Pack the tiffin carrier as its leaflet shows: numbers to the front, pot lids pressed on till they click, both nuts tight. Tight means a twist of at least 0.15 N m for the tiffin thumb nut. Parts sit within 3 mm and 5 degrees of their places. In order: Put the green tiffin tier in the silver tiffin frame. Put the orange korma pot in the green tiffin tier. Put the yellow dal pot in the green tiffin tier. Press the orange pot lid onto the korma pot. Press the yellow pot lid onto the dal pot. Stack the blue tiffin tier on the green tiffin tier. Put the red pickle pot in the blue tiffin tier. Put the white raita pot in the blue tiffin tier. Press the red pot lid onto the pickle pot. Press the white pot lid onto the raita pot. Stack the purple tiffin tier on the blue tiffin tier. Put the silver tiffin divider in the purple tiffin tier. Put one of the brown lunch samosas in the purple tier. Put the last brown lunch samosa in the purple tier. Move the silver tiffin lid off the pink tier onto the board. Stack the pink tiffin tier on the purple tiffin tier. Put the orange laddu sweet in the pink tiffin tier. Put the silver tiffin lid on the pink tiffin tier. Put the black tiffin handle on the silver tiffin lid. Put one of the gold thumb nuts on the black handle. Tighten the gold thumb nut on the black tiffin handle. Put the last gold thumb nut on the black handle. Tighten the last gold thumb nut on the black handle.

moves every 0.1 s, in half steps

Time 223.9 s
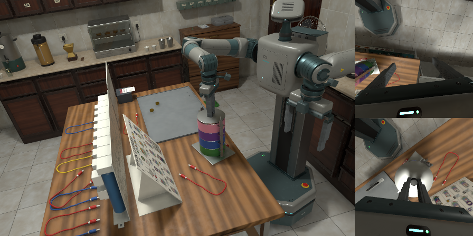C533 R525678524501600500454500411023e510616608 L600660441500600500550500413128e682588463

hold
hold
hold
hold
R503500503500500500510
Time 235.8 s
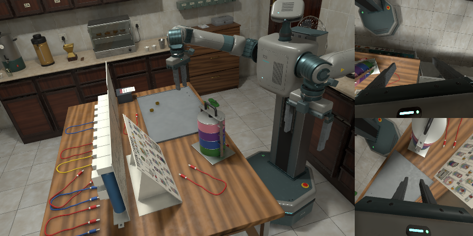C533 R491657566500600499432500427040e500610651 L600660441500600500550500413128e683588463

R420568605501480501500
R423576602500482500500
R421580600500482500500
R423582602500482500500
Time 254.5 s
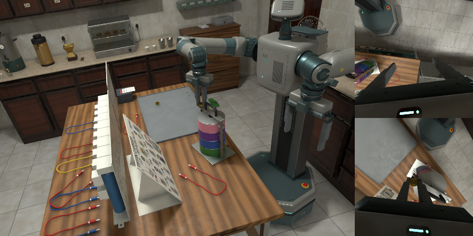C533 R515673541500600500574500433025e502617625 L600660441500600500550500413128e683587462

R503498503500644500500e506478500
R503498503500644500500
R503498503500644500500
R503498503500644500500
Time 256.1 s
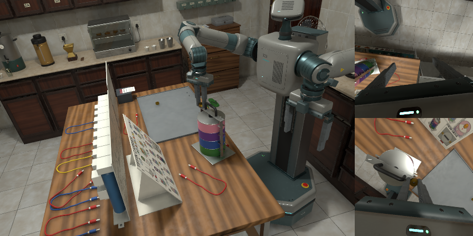C533 R515673541500600500423500564025e508599626 L600660441500600500550500413128e683587462

R503496503500644500500
R503496503500644500500e523460492
R503496503500644500500
R503496503500644500500
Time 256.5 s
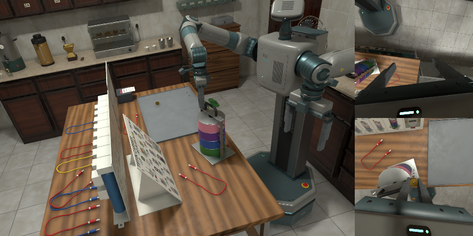C533 R515673541500600500503500600025e512592626 L600660441500600500550500413128e683587462

R503496503500644500500
R503496503500644500500
R503496503500638500500e533458486
R503496503500602500500
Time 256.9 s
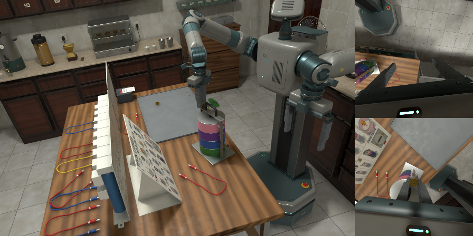C533 R515673541500600500573500568025e516585624 L600660441500600500550500413128e683587462

hold
hold
hold
hold
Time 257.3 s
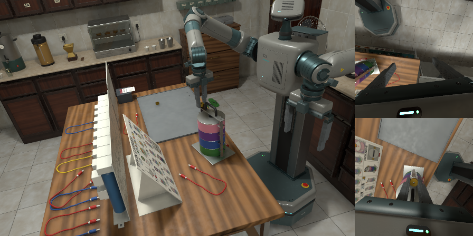C533 R515673541500600500588500548025e518583624 L600660441500600500550500413128e683587462

hold
R503496503500500500510
R503496503500500500506
hold
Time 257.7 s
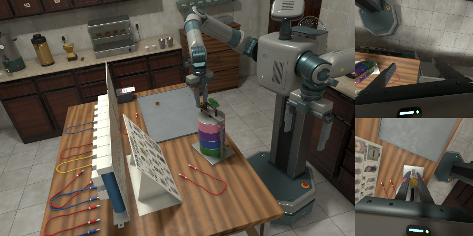C533 R515673541500600500588500547031e518582624 L600660441500600500550500413128e683587462

hold
R500500503500476500500
R500500503500434500500
R501498504499394499500
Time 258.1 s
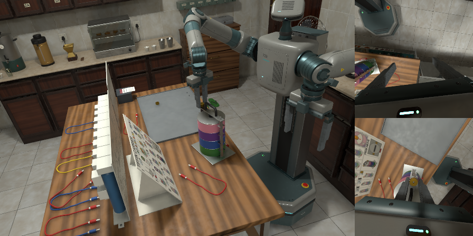C533 R515673541500600501577500563031e517584624 L600660441500600500550500413128e683587462

R501498504499370499500
R500498506499360499500
R500498503499356501500
R500498503499356501500
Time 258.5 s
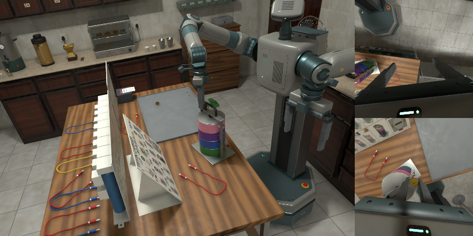C533 R515673541500600500522500598031e512591626 L600660441500600500550500413128e683587462

R501498501499356501500e477542499
R503498503500356500500
R500498503500354500500
R500500503500354500500
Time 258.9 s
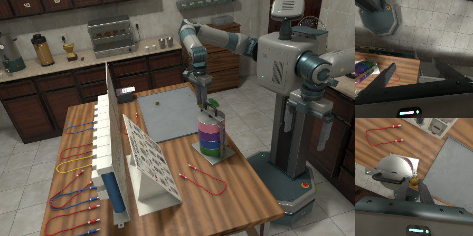C533 R515672541500600500437500577031e509597626 L600660441500600500550500413128e683587462

R500498503500356500500e485538498
R501500504500356500500
R501498504500356500500
R501500504500356500500
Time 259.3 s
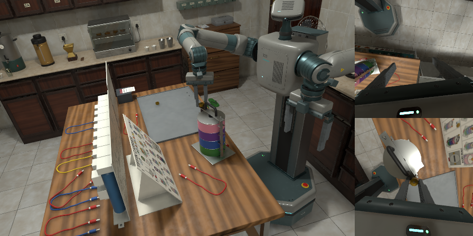C533 R515673541500600500402500518031e506603626 L600660441500600500550500413128e683587462

R501498501499356499500
R501498501500356500500e490532493
R500498503500356500500
R501498504500356500500
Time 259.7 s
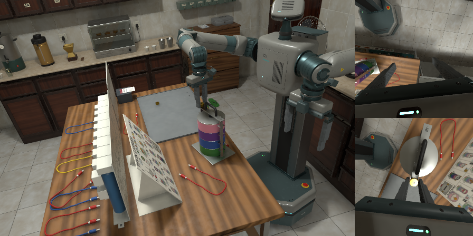C533 R515673541500600500418500442031e504608626 L600660441500600500550500413128e683587462

R501498504500354500500
R501500504500354500500e495528491
R500498503500356500500
R500498503500356500500
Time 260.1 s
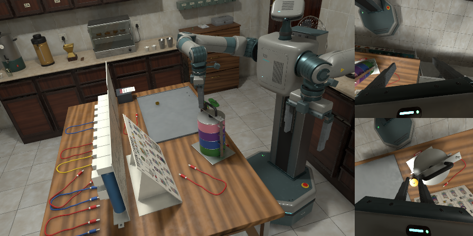C533 R515673541500600500485500401031e503613626 L600660441500600500550500413128e683587462

R501498501500356500500
R503498503500356500500
R501500504500356500500e496522493
R501498504500354500500
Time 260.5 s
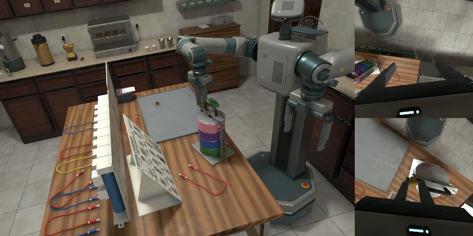C533 R515673541500600500568500427031e502617625 L600660441500600500550500413128e683587462

R501498504500354500500
R503498503500378500500
R501500501500422500500
hold
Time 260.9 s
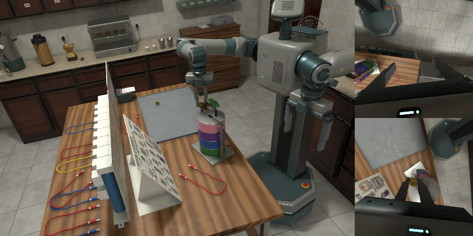C533 R515673541500600500598500479031e502620624 L600660441500600500550500413128e683587462

R500498503
hold
hold
hold
R501498504499500501469
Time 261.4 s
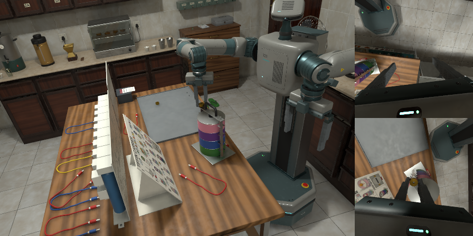C533 R515673541500600500598500482031e502620624 L600660441500600500550500413128e683587462

hold
R503498503
R503498503500500500500
R503498503500508500500
R503498503500544500500
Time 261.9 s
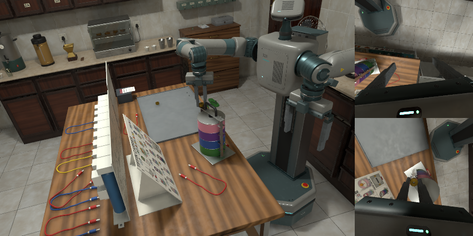C533 R515673541500600500598500482026e501620624 L600660441500600500550500413128e683587462

R503498503500588500500
R503498503500620500500e504482502
R503498503500636500500
R503498503500642500500
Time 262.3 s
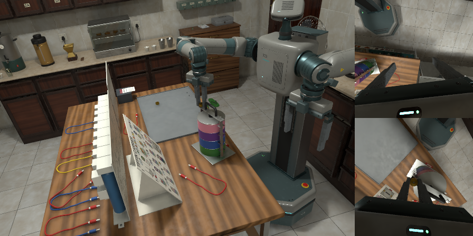C533 R515673541500600500574500433025e502617625 L600660441500600500550500413128e683587462

R503498503500644500500
R503498503500644500500e507474499
R503498503500644500500
R501498504500644500500
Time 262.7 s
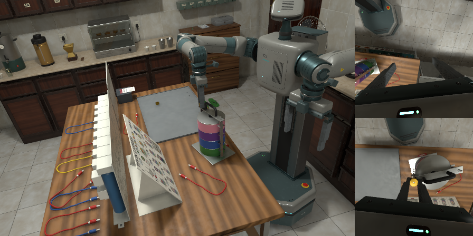C533 R515673541500600500514500401025e503613625 L600660441500600500550500413128e683587462

R501498504500646500500
R501498504500646500500
R501498504500646500500
R503498503500644500500e510472499
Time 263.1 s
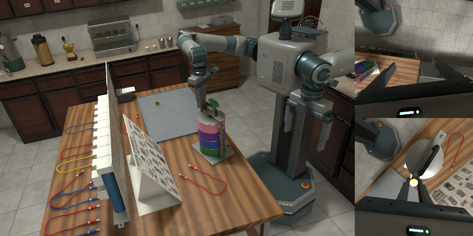C533 R515673541500600500430500428025e504610626 L600660441500600500550500413128e683587462

R503498503500644500500
R503498503500644500500
R503498503500646500500
R503498503500646500500e514466498
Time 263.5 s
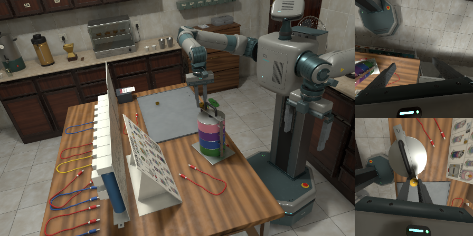C533 R515673541500600500400500500025e505605626 L600660441500600500550500413128e683587462

R503498503500644500500
R503498503500644500500
R503498503500644500500
R503498503500644500500
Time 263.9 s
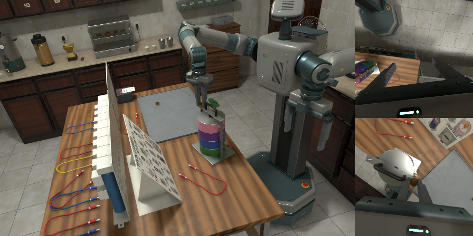C533 R515673541500600500430500572025e508599626 L600660441500600500550500413128e683587462

R504498504500646500500e521462494
R504498504500646500500
R503498503500646500500
R503498503500644500500
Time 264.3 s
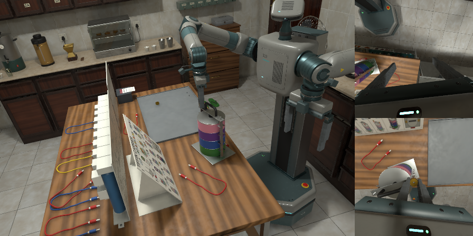C533 R515673541500600500504500600025e511593626 L600660441500600500550500413128e683587462

R503498503500644500500
R503498503500644500500e530456486
R503498503500638500500
R503496503500600500500
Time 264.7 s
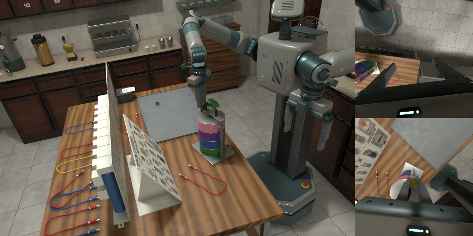C533 R515673541500600500574500568025e516586625 L600660441500600500550500413128e683587462

R503496503500558500500
hold
hold
hold
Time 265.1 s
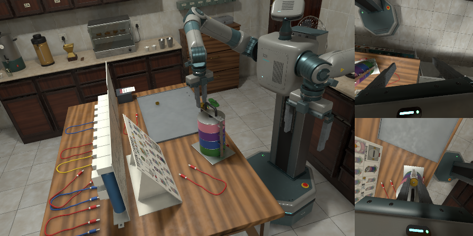C533 R515673541500600500588500547025e517583624 L600660441500600500550500413128e683587462

hold
R503496503500498500510
R503496503500498500506
hold
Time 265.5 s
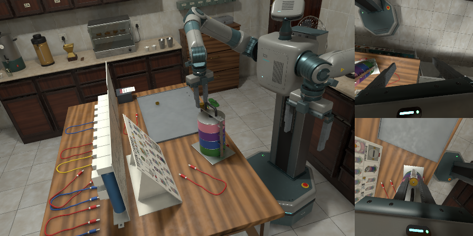C533 R515673541500600500588500547032e518583624 L600660441500600500550500413128e683587462

hold
R500500503500476500500
R500500503500436500500
R501500504500398500500
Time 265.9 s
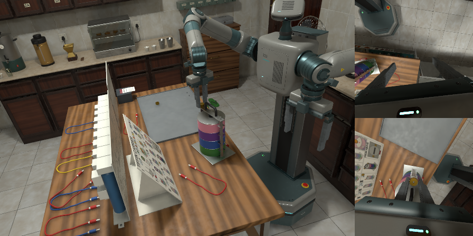C533 R515673541500600500582500557031e517584624 L600660441500600500550500413128e683587462

R501498504500374500500
R501498504500364500500
R500498503500360500500
R500498503500360500500
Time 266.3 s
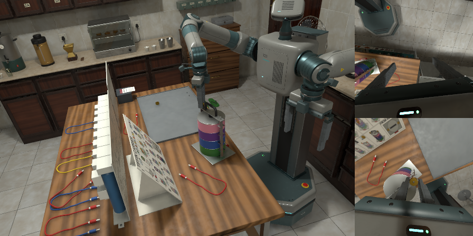C533 R515672541500600500524500597031e512591626 L600660441500600500550500413128e683587462

R500500503500360500500e479542501
R500500503499360499500
R501498504499358499500
R500498503499358499500
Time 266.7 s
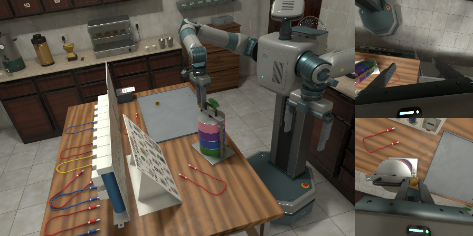C533 R515673541500600500457500590031e508598626 L600660441500600500550500413128e683587462

R501498504500358500500
R500500503500360500500e487534495
R501498501500360500500
R501498501500360500500
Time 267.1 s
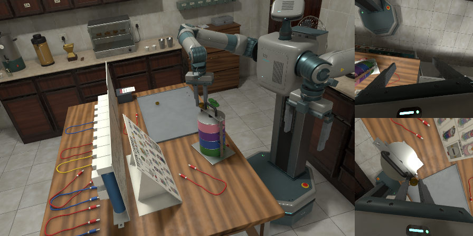C533 R515673541500600500403500525031e506603626 L600660441500600500550500413128e683587462

R503498503500360500500
R501500504500360500500
R501498504499358499500
R500498503499358499500e492528494
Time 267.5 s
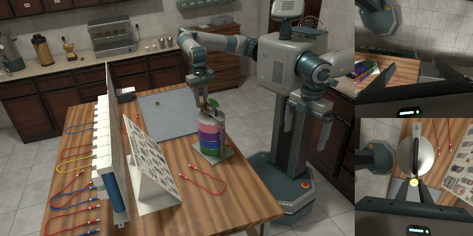C533 R515673541500600500414500449031e504609626 L600660441500600500550500413128e683587462

R500498503499358499500
R500500503500360500500
R503498503499360501500
R503498503500360500500
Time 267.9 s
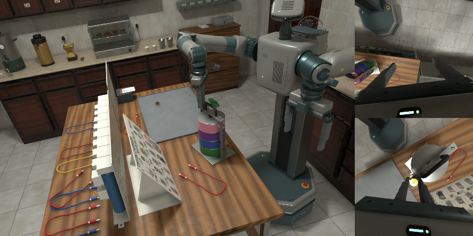C533 R515673541500600500474500403031e503613625 L600660441500600500550500413128e683587462

R501498504500360500500
R500498503500360500500e497522491
R501500504500358500500
R500498503500382500500
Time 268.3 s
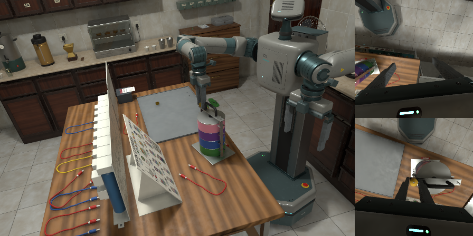C533 R515673541500600500550500413031e502616625 L600660441500600500550500413128e683587462

R501498504500424500500
hold
hold
hold
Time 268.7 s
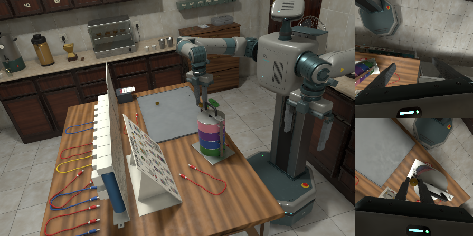C533 R515673541500600500575500434031e502618625 L600660441500600500550500413128e683587462

hold
R501498501499500501469
hold
hold
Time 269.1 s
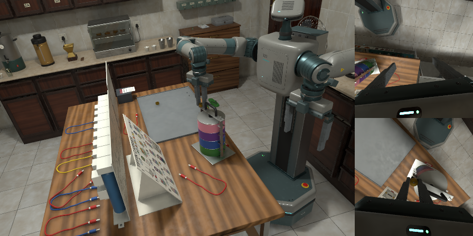C533 R515673541500600500575500434027e502618625 L600660441500600500550500413128e683587462

hold
R501498501500506500500
R501498501500542500500
R501498501500584500500
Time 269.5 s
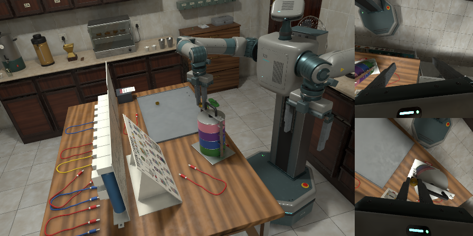C533 R515673541500600500572500430027e502618625 L600660441500600500550500413128e683587462

R501498501500618500500e504482502
R500498503500632500500
R500498503500638500500
R500498503500640500500
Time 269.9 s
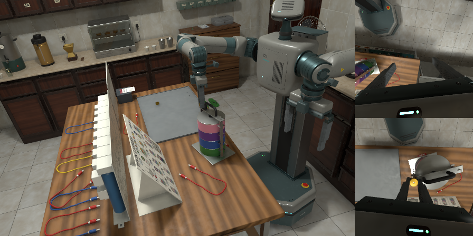C533 R515673541500600500503500400027e503615625 L600660441500600500550500413128e683587462

R501498504500640500500e507474499
R501498504500640500500
R501498504500640500500
R501498504500640500500
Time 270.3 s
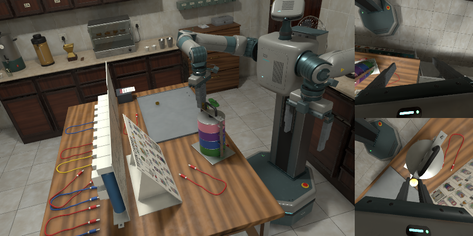C533 R515673541500600500432500427027e504610626 L600660441500600500550500413128e683587462

R501498504500640500500
R501498504500640500500e511472498
R501498504500642500500
R501498504500642500500
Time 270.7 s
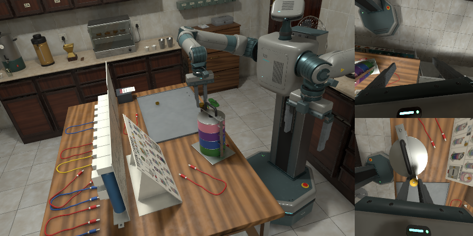C533 R515673541500600500401500486027e505606626 L600660441500600500550500413128e683587462

R503498506500642500500
R503498506500640500500e514466495
R503498503500642500500
R501498501500634500500
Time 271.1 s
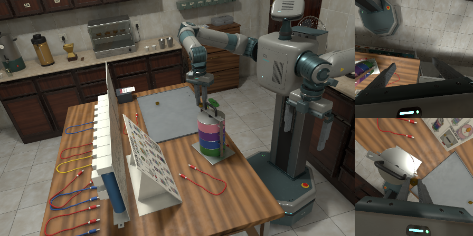C533 R515673541500600500425500566026e507601626 L600660441500600500550500413128e683587462

R501498501500598500500
R501498501500558500500
R500498503500528500500
hold
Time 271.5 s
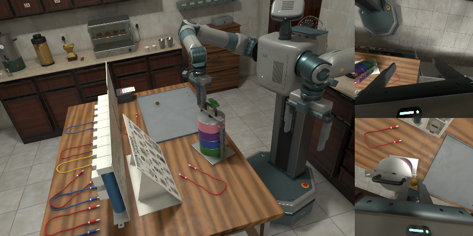C533 R515673541500600500449500586026e508598626 L600660441500600500550500413128e683587462

hold
hold
hold
R503498503500504500510
R503498503500504500506
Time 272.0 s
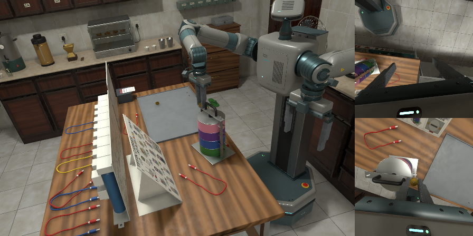C533 R515673541500600500451500587036e508598626 L600660441500600500550500413128e683587462

hold
hold
R500482503
R498456504
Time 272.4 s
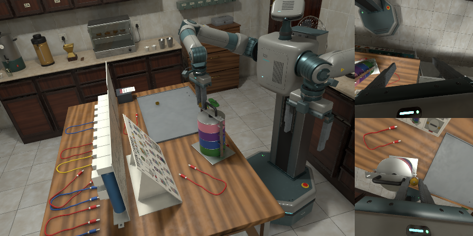C533 R515672541500600501452500588032e509597626 L600660441500600500550500413128e683587462

R489438521499492501500
R471438551499480501500
R453452582500466500500
R441472604500456500500
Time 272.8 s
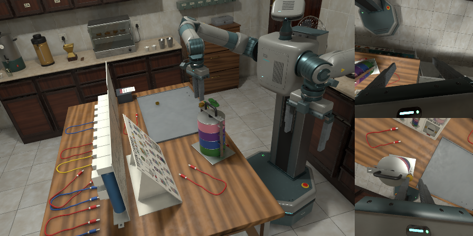C533 R511663547500600500445500583032e508594633 L600660441500600500550500413128e683587462

R434488614500452500500e474518601
R432496615500450500500e476522604
R434498616501450499500e479528604
R434498616500450500500e484530603
